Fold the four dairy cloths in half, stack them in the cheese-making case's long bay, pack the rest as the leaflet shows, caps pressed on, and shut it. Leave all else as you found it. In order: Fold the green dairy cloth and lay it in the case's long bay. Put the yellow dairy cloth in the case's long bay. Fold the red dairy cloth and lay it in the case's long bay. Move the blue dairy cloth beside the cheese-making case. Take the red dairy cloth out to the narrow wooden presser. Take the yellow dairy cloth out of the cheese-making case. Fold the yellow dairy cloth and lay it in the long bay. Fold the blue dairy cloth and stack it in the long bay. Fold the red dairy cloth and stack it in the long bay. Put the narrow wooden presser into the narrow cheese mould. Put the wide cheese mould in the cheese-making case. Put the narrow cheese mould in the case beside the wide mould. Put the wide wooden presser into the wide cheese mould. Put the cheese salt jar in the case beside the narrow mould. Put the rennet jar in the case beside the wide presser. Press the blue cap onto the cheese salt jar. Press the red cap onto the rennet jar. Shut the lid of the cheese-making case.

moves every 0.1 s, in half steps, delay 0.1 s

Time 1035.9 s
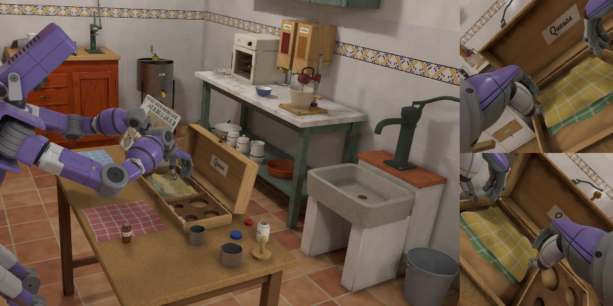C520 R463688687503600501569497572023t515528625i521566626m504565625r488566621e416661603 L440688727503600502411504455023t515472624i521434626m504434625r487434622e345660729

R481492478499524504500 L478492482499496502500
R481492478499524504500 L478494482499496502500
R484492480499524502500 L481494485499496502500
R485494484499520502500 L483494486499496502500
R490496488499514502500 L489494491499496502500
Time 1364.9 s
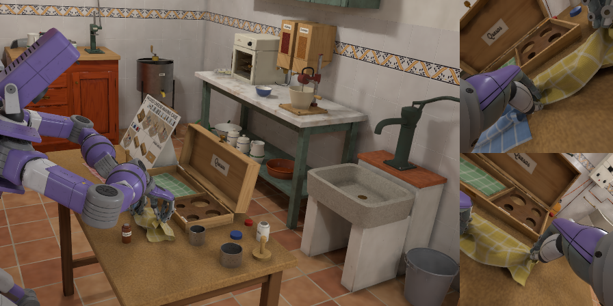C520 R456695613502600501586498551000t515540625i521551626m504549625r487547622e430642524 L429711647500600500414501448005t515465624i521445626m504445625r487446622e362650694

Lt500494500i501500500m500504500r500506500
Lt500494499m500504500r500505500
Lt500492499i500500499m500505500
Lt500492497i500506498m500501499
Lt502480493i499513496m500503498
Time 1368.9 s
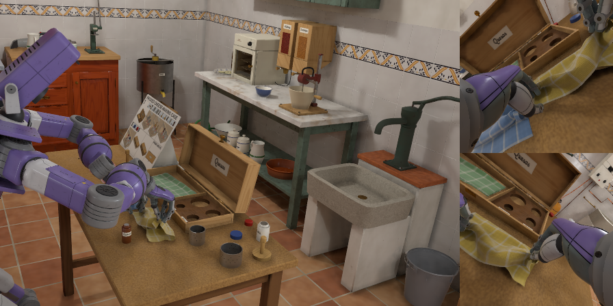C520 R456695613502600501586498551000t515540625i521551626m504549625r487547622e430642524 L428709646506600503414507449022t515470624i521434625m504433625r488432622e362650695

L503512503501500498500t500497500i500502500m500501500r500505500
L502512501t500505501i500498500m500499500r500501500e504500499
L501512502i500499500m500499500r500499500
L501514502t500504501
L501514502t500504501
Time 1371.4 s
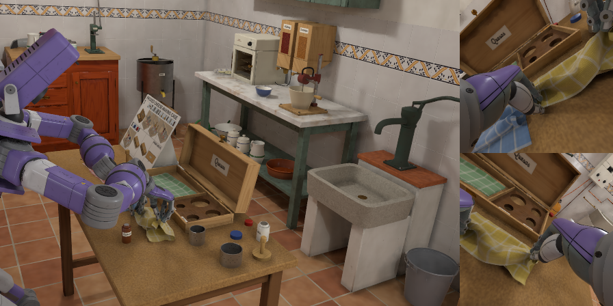C520 R456695612502600501586498551000t515540625i521551626m504549625r487547622e430642524 L430710647506600503414507450008t513475627i521452625m504452625r487452622e362650694

L504516507t502481498
Lt502479497
Lt502477495i499502499m500502499
Lt504464489i499509496m501505497
Lt506454481i498515493m501508495
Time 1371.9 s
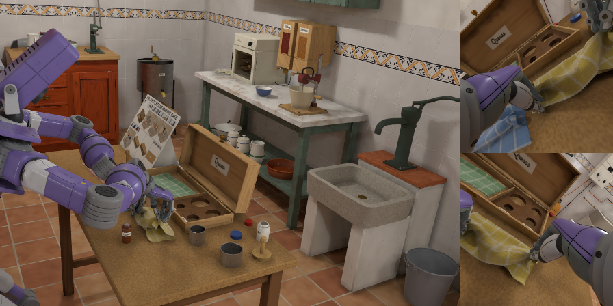C520 R456695612502600501586498551000t515540625i521551626m504549625r487547622e430642524 L430710647506600503414507450002t513471627i521455624m504455625r487453622e362650694

Lt506457480i498514493m501507496
hold
Lt506464482i498515492m501507496
R502502501
hold
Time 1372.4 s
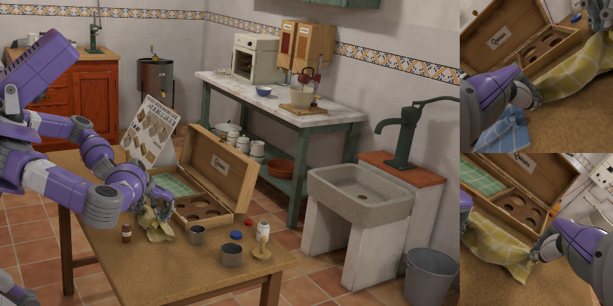C520 R456695612502600501586498551000t515540625i521551626m504549625r487547622e430642524 L430711647507600504414508449000t513460625i521455624m506455625r487453622e362651694

L502512506
hold
L501510504501498502500t504470486i499510495m498505496r500497500
L499506504499498504500t502491495i500493501m497493499r500490500
L496502501498498509500t501510499i501481502m498481501r499481501
L494496500497498511500t501516500i501481501m498480501r500480500
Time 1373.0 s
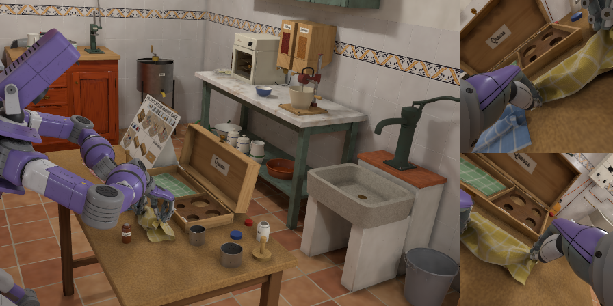C520 R456695613502600501586498551000t515540625i521551626m504549625r487547622e430642524 L430711648505600503414506449000t514459624i520451625m505451624r487447622e362650694

L492492494493500512500t501517501
L489492493491500513500i500489500m499492500
L489496493491500513500i500495500m500496500
L492496494493500512500
L494498495495500510500
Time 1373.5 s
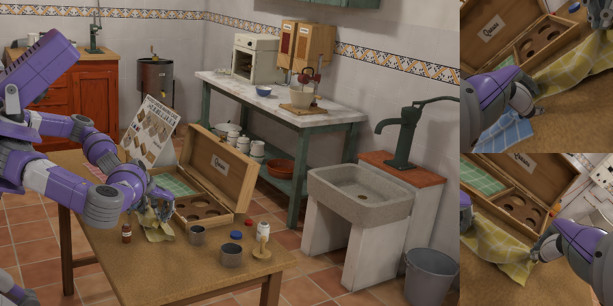C520 R456695613502600501586498551000t515540625i521551626m504549625r487547622e430642524 L427710646494600497415493448030t515476625i521431625m504431625r487430622e363649694

L497498497496500507500
hold
hold
hold
L500504500
L498510501e500498500
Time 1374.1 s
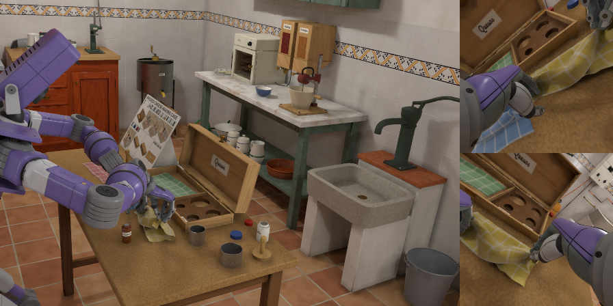C520 R456695613502600501586498551000t515540625i521551626m504549625r487547622e430642524 L427709646489599495415488448030t515476625i521431625m504431625r487430622e363649694

L498516501
L498516499
L489516493
L480516489
L475516487
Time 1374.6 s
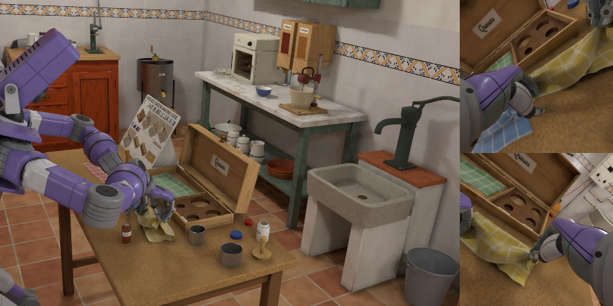C520 R456695613502600501586498551000t515540625i521551626m504549625r487547622e430642524 L426711645491599495415490448030t515476625i521431625m504431625r487430622e363649694

L473516485
L470518484i501507500
L470518484i501512499
L473516485i500517499
L477514486499502504500i500522498
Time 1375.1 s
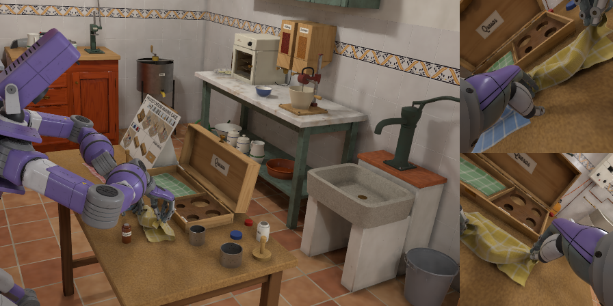C520 R456696613502600500586498551000t515540625i521551626m504549625r487547622e430642524 L422710643493600496415492448038t515476625i521416627m504431625r487430622e362650695

L482508489501502502500i499524497
L488502493501502502500i499523496
L498498501502500499500i499514496
L508496506505500494500i500498500
L512496507504500493500i500491502e504492499
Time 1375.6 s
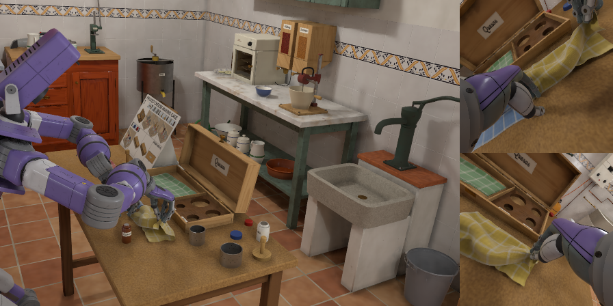C520 R456695613502600501586498551000t515540625i521551626m504549625r487547622e430642524 L420710642494600497415493448025t515476625i521442623m504431625r487430622e362651695

L515498508504500493500i500489503
L513498509505500494500
L511498507503500495500
L507498504
L505500503501500498500
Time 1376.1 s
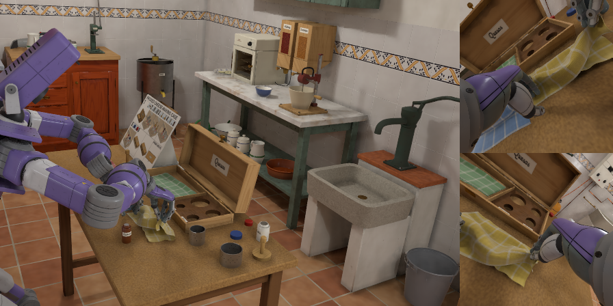C520 R456695613502600501586498551000t515540625i521551626m504549625r487547622e430642524 L423710644500600501414500448030t515476625i521431626m504431625r487430622e362650694

hold
hold
hold
L502500501
L505500503
L509500503
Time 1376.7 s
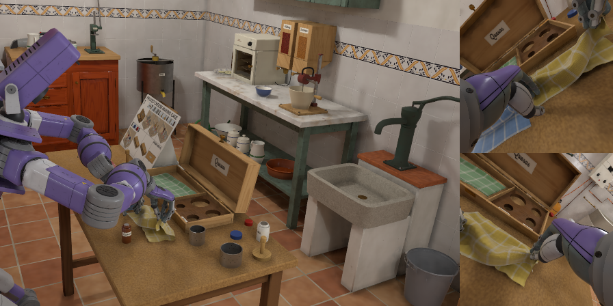C520 R456695613502600501586498551000t515540625i521551626m504549625r487547622e430642524 L424710644501600501414501448030t515476625i521431626m504431625r487430622e362650694

L512500505
L512502505498500501500
L509506503
L507510502
L505510503
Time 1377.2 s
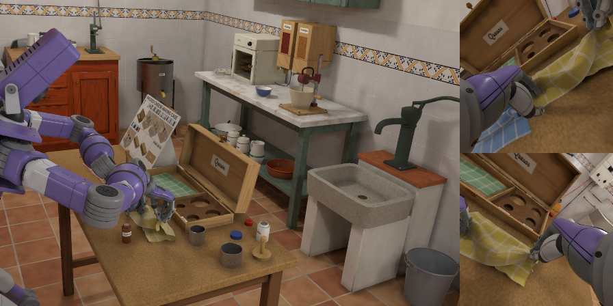C520 R456695613502600500586498551000t515540625i521551626m504549625r487547622e430642524 L427710645500600500414501448030t515476625i521431626m504431625r487430622e363650694

L501508502
L500508500
L498508501500500500500i501498500
hold
Li501497500
hold
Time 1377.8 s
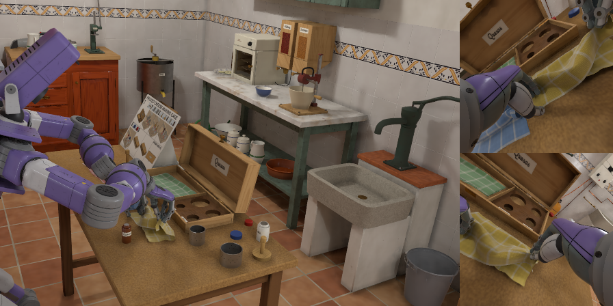C520 R456695613502600501586498551000t515540625i521551626m504549625r487547622e430642524 L427711645501600500414501448030t515476624i521431625m504431625r487430622e362651694

Lt500497500i500501500m500502500r500503500
Lt500495500i500504500m500504500r500505500
Lr500505500
Lt500494500i500504500m500505500r500505500
Lt500493499i500505500m500505500r500505500
L501508502m500505500r500505500
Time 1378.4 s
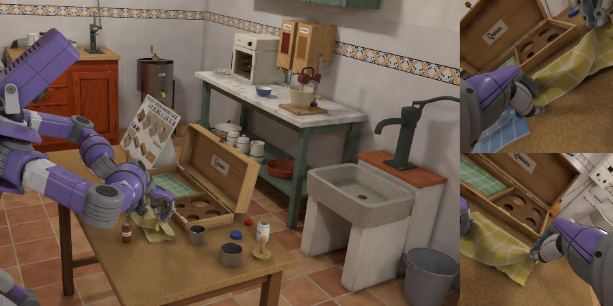C520 R456695613502600501586498551000t515540625i521551626m504549625r487547622e430642524 L427711645501600500414501448024t515474625i521435625m504435625r487436622e362650694

Lt500493499i500505500m500505500r500506500
Li500506500m500505500r500506500
Lt500493500m500505500r500506500
Lt500495500i500506500m500505500r500506500
Lt500495500i500507500m500505500r500506500
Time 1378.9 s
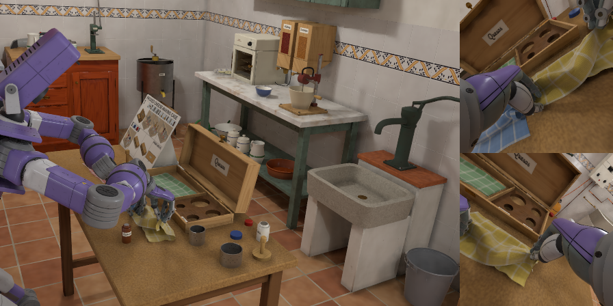C520 R456695613502600500586498551000t515540625i521551626m504549625r487547622e430642524 L428711646502600501414502448012t515468625i522440626m504442626r487445622e362650694

Lt500494500m500506500r500506500
Lt500494500i499502499m500506500r500505500
Lt500494499m500506499
Lt500494500m500502499
Lt500494500
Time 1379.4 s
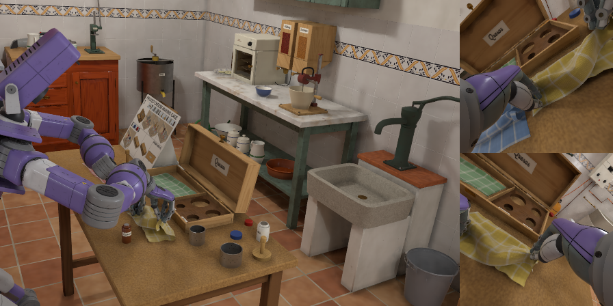C520 R456695613502600500586498551000t515540625i521551626m504549625r487547622e430642524 L428711646502600501414502448000t515460624i521444626m504446626r487453622e362650694

Lt500495500
Lt500495499i500501499m500502499r500498500
Lt501487495i500508498m500506498r500499500
Lt503477489i499514495m501510496
Lt504470483i499519492m501512494
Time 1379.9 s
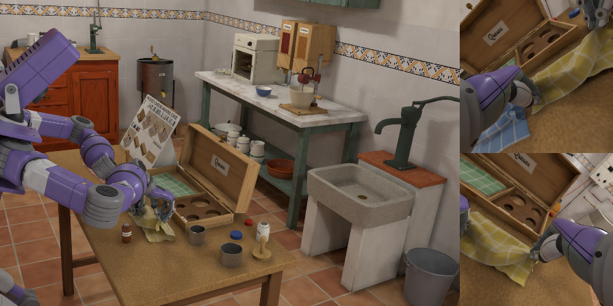C520 R456696613502600501586498551000t515540625i521551626m504549625r487547622e430642524 L428711646502600501414502448000t515454624i521445625m504446626r487452622e362650694

hold
Lt504474485m500509495
hold
hold
Lt505476486
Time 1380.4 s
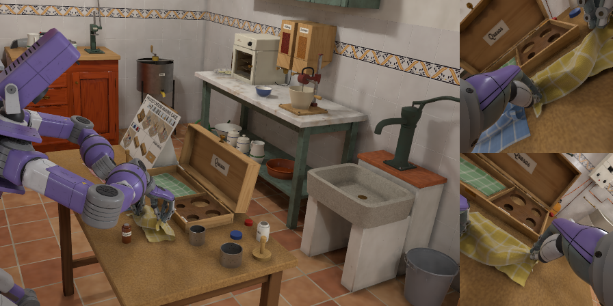C520 R456695613502600500586498551000t515540625i521551626m504549625r487547622e430642524 L428711646502600501415502448000t514449622i522445626m503449624r487452622e362651694

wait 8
L494504495t504481489i498516493m501505497r500498500
L494500495t502498497i499503497m501496499r499490501
L495494497t501518502i500491499m500485501r500485500
L498488499t501524503i500490500m499482502r500484500
L498486499t500523503i500487501m500486502e503486503
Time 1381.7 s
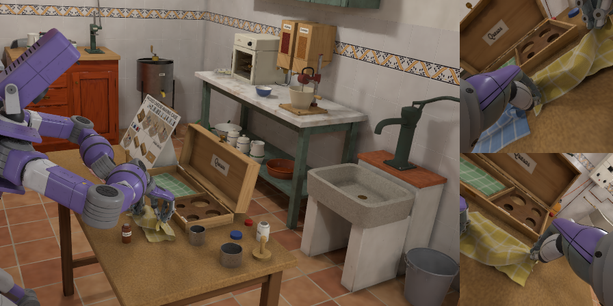C520 R456695613502600500586498551000t515540625i521551626m504549625r487547622e430642524 L427710645501600501414501448001t515457622i521441624m504441624r487441622e362650694

L495488497t500514501m501493500r500491499
L494490495501500498500i500496500
L493492496503500495500
L495496497503500495500t500501500m500499500
L495498497
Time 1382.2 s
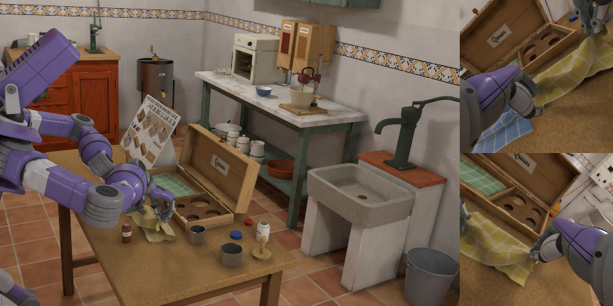C520 R456695613502600501586498551000t515540625i521551626m504549625r487547622e430642524 L425707645503600502414504448031t515476624i521430625m504431625r487429621e363648695

hold
hold
hold
L502504501
L502508501
L502512501
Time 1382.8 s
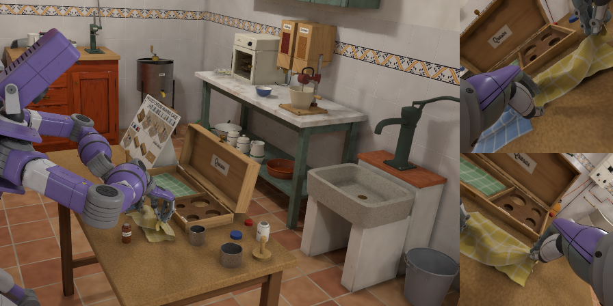C520 R456695613502600501586498551000t515540625i521551626m504549625r487547622e430642524 L425708644504600502415504448031t515476624i521430625m504430625r487429621e363649695

L502514501
L502514501
L502514501
L500512500
L500508500
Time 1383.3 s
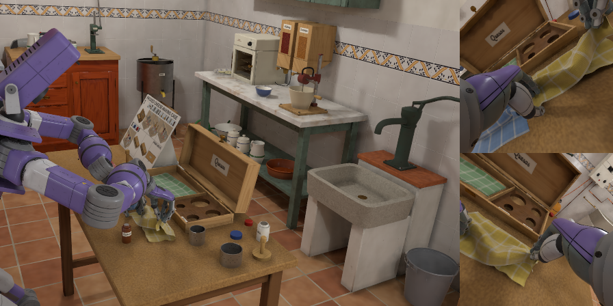C520 R456695613502600500586498551000t515540625i521551626m504549625r487547622e430642524 L426711645504600502415504448031t515477624i521430625m504430625r487429621e362651694

hold
L500508500502500499500
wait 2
Lt501498500i500503500m500502500r500502500
Lt501496500i500505500m500504500r500504500
Lm500504500r500504500
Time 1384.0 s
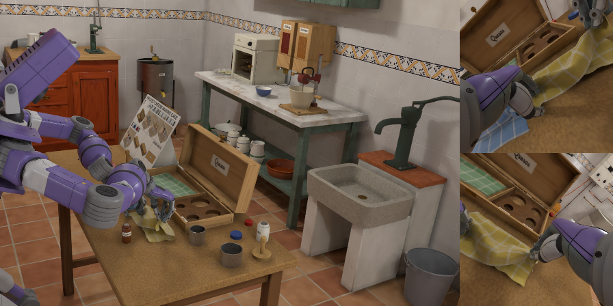C520 R456695613502600501586498551000t515540625i521551626m504549625r487547622e430642524 L426711645504600502414505448031t515476624i521431625m504430625r487430621e362651694

Li500505500m500504500r500504500
Lt501496500i500505500m500504500r500504500
L501508502i500505500m500504500r500504500
Lt501495500i500505500m500505500r500504500
Li500505500m500505500r500504500
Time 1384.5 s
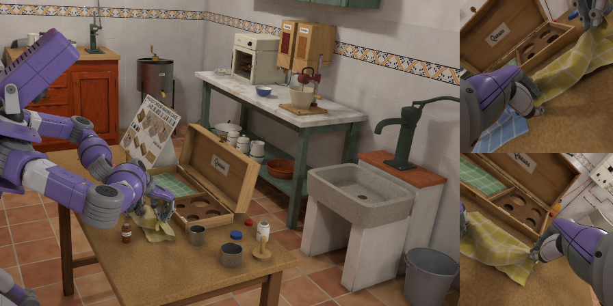C520 R456695613502600501586498551000t515540625i521551626m504549625r487547622e430642524 L426711644504600502414505449022t514475624i521439625m504437625r487436621e362651694

Lt501494500i500505500m500505500r500504500
Lt501493500i500505500m500505500r500504500
Lt501492500i500506500m500505500r500504500
Lt501491499i500505500m500505500r500504500
Lt501490499m500505500r500504500
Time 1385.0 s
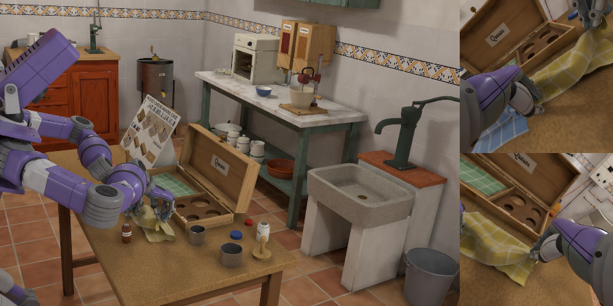C520 R456695613502600501586498551000t515540625i521551626m504549625r487547622e430642524 L426711644504600502414504449014t514474625i521446626m504444625r487442621e362651694

Lt501489499r500505500
Lt501489499r500505500
Lt501487499
Lt501486498
Lt501485498
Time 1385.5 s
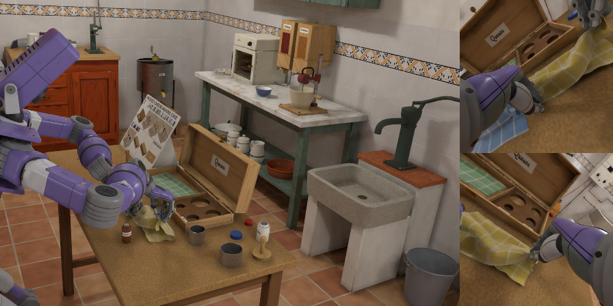C520 R456695613502600501586498551000t515540625i521551626m504549625r487547622e430642524 L426711644504600502414504449008t514472626i521449626m504449625r487449621e362651694

Lt501484497i500503499m500502500
Lt503474492i499508496m500504498
Lt503468489i499511495m500506497
Lt505461481i498517491m501509495r500504500
Lt505467483
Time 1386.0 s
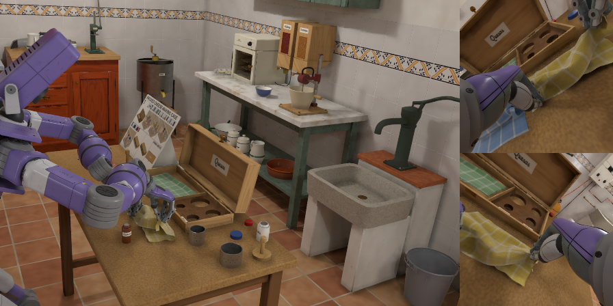C520 R456695613502600501586498551000t515540625i521551626m504549625r487547622e430642524 L426711644504600502414504449000t514460624i521453624m504453624r487450621e362651694

Lt505469484
hold
hold
Li498518491
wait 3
L501500502t505474487i498515493m499506497r500498501
L501492502t503489494i500502498m498498499r500492501
L501480502t501507500i500489501m498487501r500485501
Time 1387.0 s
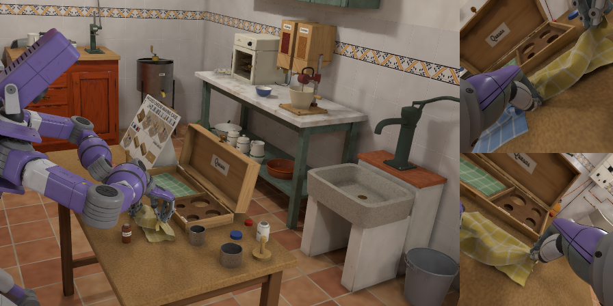C520 R456695613502600501586498551000t515540625i521551626m504549625r487547622e430642524 L426711644504600503414505448000t514458624i521452625m506452624r487453621e362651694

L502472501t501514501i501484501m499485501r500484500
L509474503498502501500t501514502i500486501m499489501e504478505
L516478506i500490500m499492500r500493499
L524486510499504502500
L529492512499506502500i499498500
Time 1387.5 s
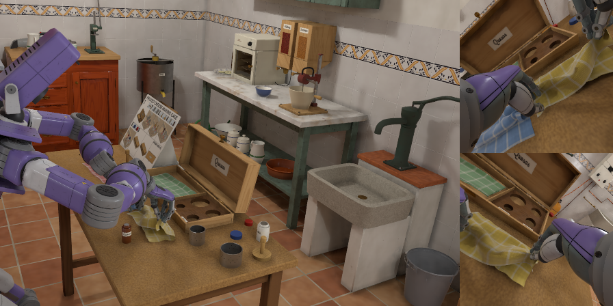C520 R456695613502600501586498551000t515540625i521551626m504549625r487547622e430642524 L428705645504600502414504449019t515471624i522436626m504437625r487435622e363647695

L531494514499506502500
L533496513499506502500
L533498513499506502500
L531498514499506502500
L526502511
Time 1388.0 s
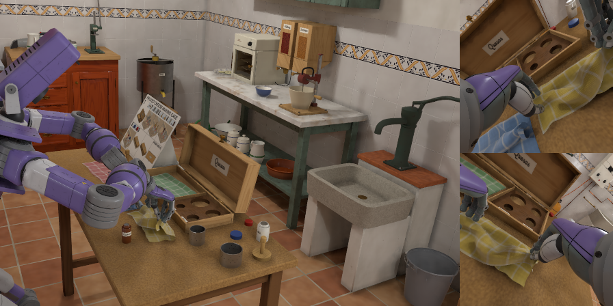C520 R456695613502600500586498551000t515540625i521551626m504549625r487547622e430642524 L436704649501600501411501454023t515472625i521434626m504434625r487433621e364645694

L521504508500504500500
L514506506500502500500
L507504504e504494499
L503504503
hold
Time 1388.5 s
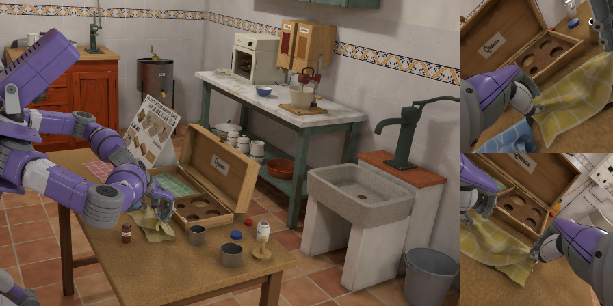C520 R456696613502600500586498551000t515540625i521551626m504549625r487547622e430642524 L441705651500600500410500456023t515472625i521434626m504434625r487433621e365645693

hold
hold
L500504500
L500508500
L500512500
L500514500
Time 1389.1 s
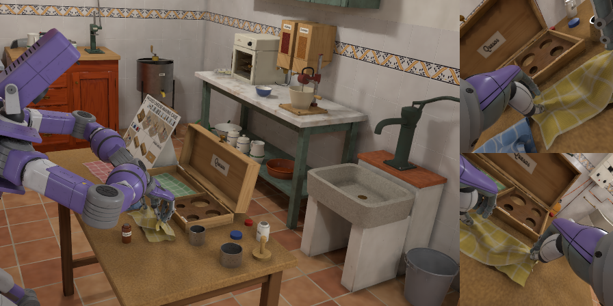C520 R456695613502600501586498551000t515540625i521551626m504549625r487547622e430642524 L441706651500600500410500456023t515472625i521434626m504434625r487433621e365645693

L500516500
L502516499
L500514500
L500510500
hold
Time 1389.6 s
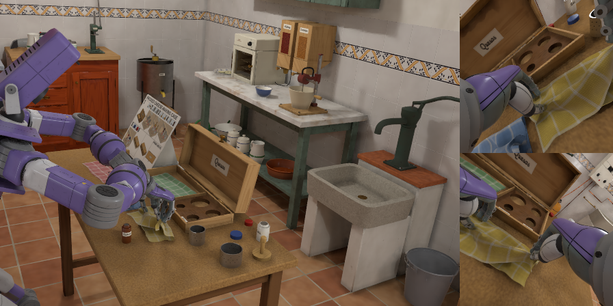C520 R456695613502600500586498551000t515540625i521551626m504549625r487547622e430642524 L441710651500600500410500456022t515471625i521434626m504434625r487433621e365647693

Lt500501500
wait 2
Lt500495500i500506500m500504501r500504500
hold
Li500506500m500505500r500504500
Lt500495500i500507500m500506500r500504500
Lt500495500i500506500m500506500r500504500
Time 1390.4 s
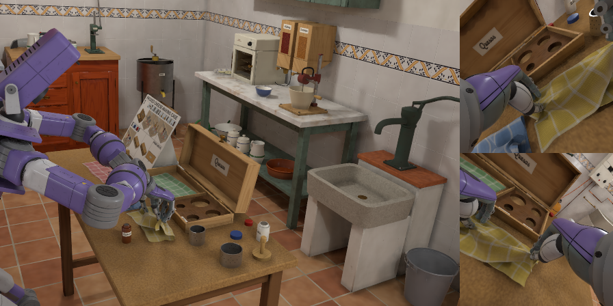C520 R456695613502600500586498551000t515540625i521551626m504549625r487547622e430642524 L441710651500600500410500456014t515468625i521440626m504438626r487437621e365647693

Lt501495500i500507500m500505500r500504500
Lt501494500i500507500m500506500r500505500
Lt501494500i500507499m500506500r500505500
Lt500493499i500507498m501506499r501505500
Lt500491499m501507499r501505500
